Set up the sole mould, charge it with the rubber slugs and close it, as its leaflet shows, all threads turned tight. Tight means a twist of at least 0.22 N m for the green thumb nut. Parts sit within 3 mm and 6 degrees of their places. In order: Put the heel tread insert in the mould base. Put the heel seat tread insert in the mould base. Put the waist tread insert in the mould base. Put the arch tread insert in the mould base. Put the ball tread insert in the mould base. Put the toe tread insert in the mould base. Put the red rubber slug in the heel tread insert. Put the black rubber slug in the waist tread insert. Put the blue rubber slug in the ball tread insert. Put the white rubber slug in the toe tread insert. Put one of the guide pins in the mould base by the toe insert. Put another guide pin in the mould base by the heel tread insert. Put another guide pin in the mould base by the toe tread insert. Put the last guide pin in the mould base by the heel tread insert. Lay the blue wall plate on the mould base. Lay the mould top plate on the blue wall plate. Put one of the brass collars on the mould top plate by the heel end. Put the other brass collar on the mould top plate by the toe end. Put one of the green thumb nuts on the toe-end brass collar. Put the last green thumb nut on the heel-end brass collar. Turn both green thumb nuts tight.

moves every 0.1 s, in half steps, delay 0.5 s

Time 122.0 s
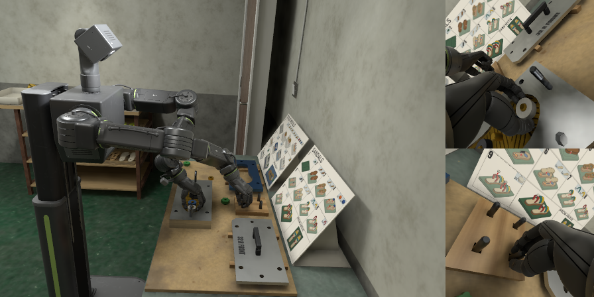C521 R531665534498600500594502466007t512529605i520549605m506548606r492534556l482533550e470588486 L482663520502600499400502507035t512484604i520437605m505437605r492466555l482467550e467580586

Rt501511496m500495498r500500498 L498468506
Rr500500498l500500498 L501446526500502500500
Rr500500498l500500498 L509430556i500501500
R496486502i498492498r500500498 L514430590500504500500
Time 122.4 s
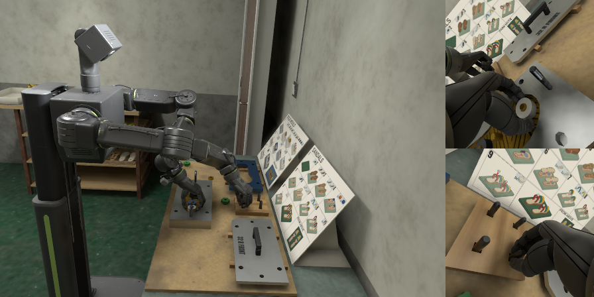C521 R531666534498600500594502466004t513531603i520549605m505547604r492534554l482533549e470588486 L482663520502600499400502507035t512484604i519437605m505437605r492466555l482467550e467580586

R496466502 L519444616500506502500e481444624
R480444492t500509497i498493498m500496498r500500498l500500498 L521458632502506502500e471450633
R453428473 L523466639502506502500e459456637
R419430450t500510496i498492497m500495498r500501498l500501498 L521468640e447462641
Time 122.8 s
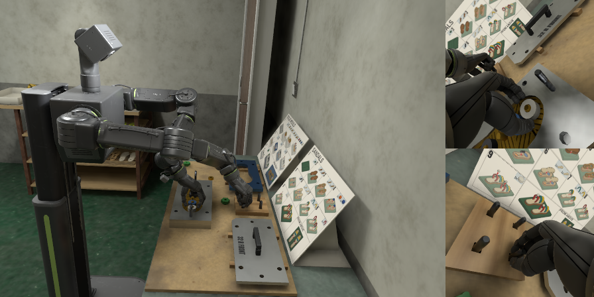C521 R531666534498600500594502466003t513532604i521549605m505546605r492534552l483533547e470588486 L482659521502600499400502507036t512484604i520436605m505437605r492466555l482467550e467578588

R391442434t501512496 L521470638502504500500
R376464423e476438403 L521472638502504500500e423496644
R370484419r500501499l500501500e472444413 L523474637502506502500e413518640
R378498423e472458425 L521478627e413528624
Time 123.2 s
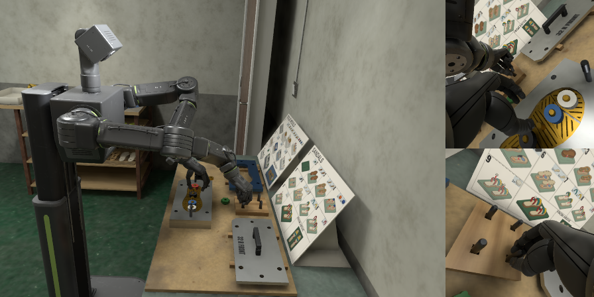C521 R530662534498600500594501466004t513532604i521549605m505546605r492533550l482533545e470585484 L485650538501600499400501510035t512484604i520437605m505437605r492466555l482467550e465569607

R395506436e475478437 L518482606502504502500e422526596
R425508454 L512488576e445518561
R457506471r499501500 Le469512533
hold
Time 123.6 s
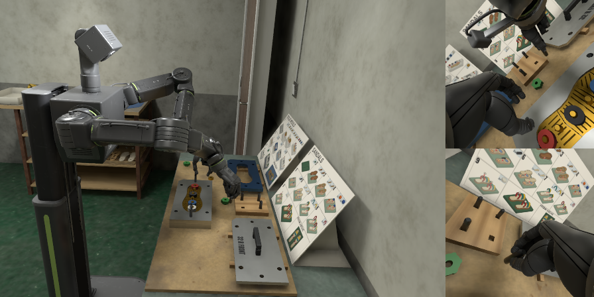C521 R515652525499600500594501466003t513532604i520549605m505546605r492534548l482534543e468575469 L489645561501600499401501512035t512484604i520437605m505437605r492466555l482467550e455564630

L500498502
L498498500500500498500
hold
hold
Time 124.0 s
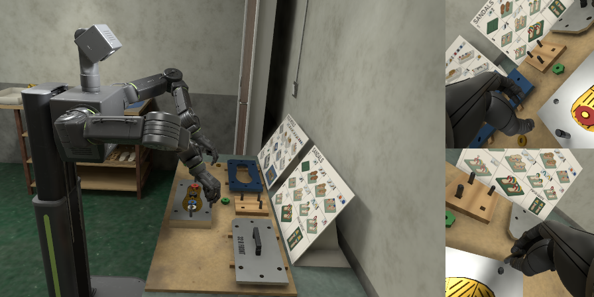C521 R498652515499600500594501466003t513532604i520549605m505546605r492535547l482535543e463569458 L492642580500600500401500515035t512484604i520437605m505437605r492466555l482467550e442568648

hold
hold
Ri498491497
L498500498
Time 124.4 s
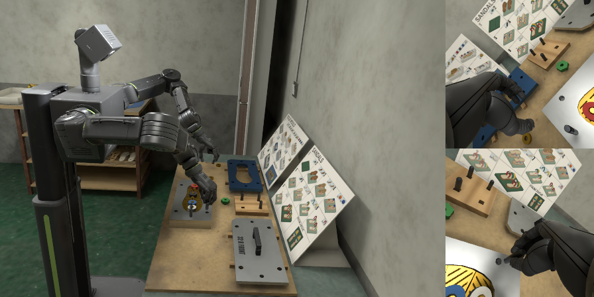C521 R496652513498600500594502466003t513532604i520549605m505546605r491536547l482535543e463569457 L493641582500600500401500515035t512484604i520437605m505437605r492466555l482467550e440569650

R498500498
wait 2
R500504504
R500508508
R500512510
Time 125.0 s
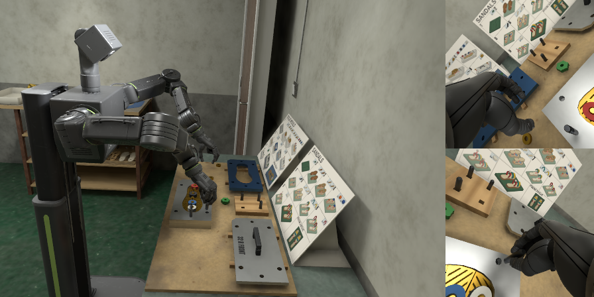C521 R496652513498600500594502466003t513532604i520549605m505546605r491536547l482535543e463569457 L493641582500600500401500515035t512484604i520437605m505437605r492466555l482467550e440569650

R500516508
R500518504
R498522500
R498522498
R498522498
